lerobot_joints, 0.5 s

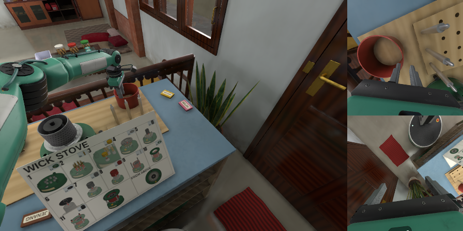R joints 165 71 -126 110 -57 115 -140, 390 -428 542, 0 0 -100, 0 100 0, 110. L joints 90 21 -114 43 108 -74 108, 800 280 133, 1 0 -100, -100 2 -1, 25. Torso joints 687. Base. Head 0 47. Camera 136 -2 677, 68 0 -73, 0 -100 0
{"right_j1.pos": 164.6, "right_j2.pos": 71.0, "right_j3.pos": -126.3, "right_j4.pos": 110.4, "right_j5.pos": -56.8, "right_j6.pos": 115.5, "right_j7.pos": -140.4, "right_grip.pos": 100, "left_j1.pos": 90.3, "left_j2.pos": 21.4, "left_j3.pos": -114.3, "left_j4.pos": 42.9, "left_j5.pos": 108.1, "left_j6.pos": -73.5, "left_j7.pos": 107.9, "left_grip.pos": 23, "t1.pos": 686.5, "forward.pos": 0.0, "left.pos": 0.0, "turn_left.pos": 0.0, "pan.pos": 0.0, "tilt.pos": 46.9}

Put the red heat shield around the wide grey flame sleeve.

{"right_j1.pos": 164.5, "right_j2.pos": 71.1, "right_j3.pos": -126.3, "right_j4.pos": 110.5, "right_j5.pos": -56.8, "right_j6.pos": 115.5, "right_j7.pos": -140.4, "right_grip.pos": 100, "left_j1.pos": 89.4, "left_j2.pos": 19.8, "left_j3.pos": -114.1, "left_j4.pos": 40.1, "left_j5.pos": 108.1, "left_j6.pos": -73.2, "left_j7.pos": 107.9, "left_grip.pos": 23, "t1.pos": 687.1, "forward.pos": 0.0, "left.pos": 0.0, "turn_left.pos": 0.0, "pan.pos": -0.1, "tilt.pos": 46.9}
